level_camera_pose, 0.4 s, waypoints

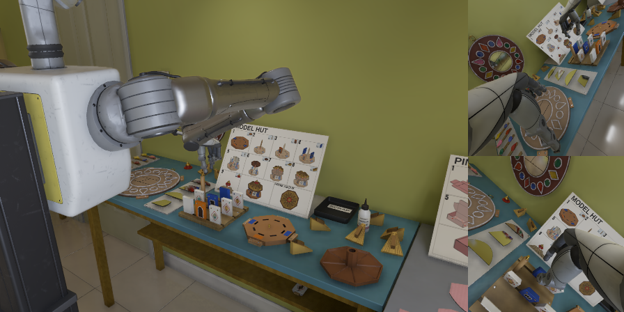R -110 479 1230, -1 100 0, 43 0 90, 18, tips 15 27 135, 17 75 136, 6 47 80, -11 43 71. L -511 428 1329, 1 100 0, -91 1 -42, 104, tips 9 10 133, 25 -112 135, 6 -113 135, -11 -113 131. Base. Camera 650, -1 33 94, 100 3 0
R472620558499600500543500590018t500500500i500500500m500500500r500500500 L372607582501600500409501458104t500500500i500500500m500500500r500500500 B500500500

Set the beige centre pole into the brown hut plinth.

R465623566499600500550500586019t500499500m500499500
